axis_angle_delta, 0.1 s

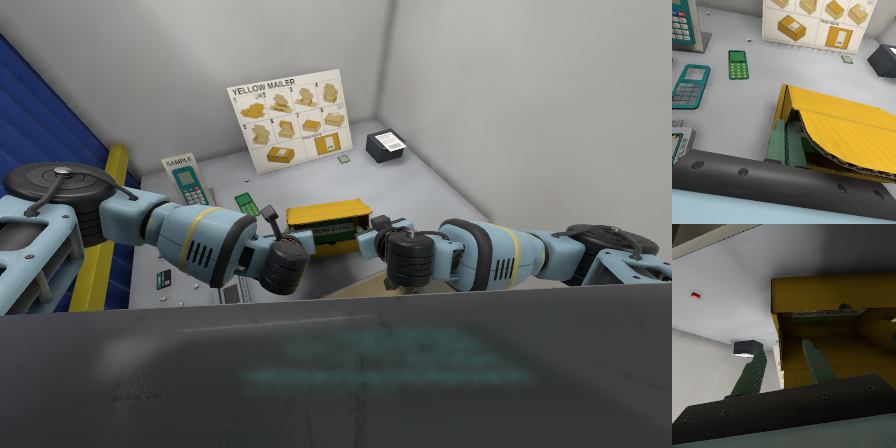R 411 -109 990, 77 10 -63, -24 96 -15, 51. L 426 97 962, 79 11 -61, 14 -99 1, 2. Base. Camera 84 -4 1435, 61 -3 -79, -5 -100 0

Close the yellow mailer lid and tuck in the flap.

right position: -1.5 -0.1 2.6; rotation: -0.71 0.47 0.53 15.1; gripper: 6.6
left position: 0.0 0.0 0.0; rotation: -0.09 -1.00 0.01 0.4; gripper: 0.0
base: 0.0 0.0 0.0
